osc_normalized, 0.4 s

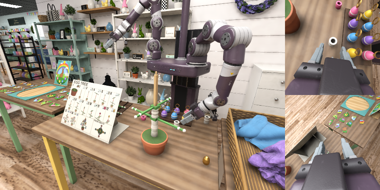R 354 -416 1225, 68 -31 -66, -41 -91 0, 56. L 272 262 836, 24 -65 -72, -94 -35 1, 56. Base. Camera 934 618 1269, -63 -68 -36, -73 68 -1

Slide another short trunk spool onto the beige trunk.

[-0.002, -0.001, 0.000, 0.000, 0.000, 0.000, -0.19, 0.036, -0.106, -0.115, -0.001, 0.001, -0.005, -0.20, 0.000, 0.000, 0.000]
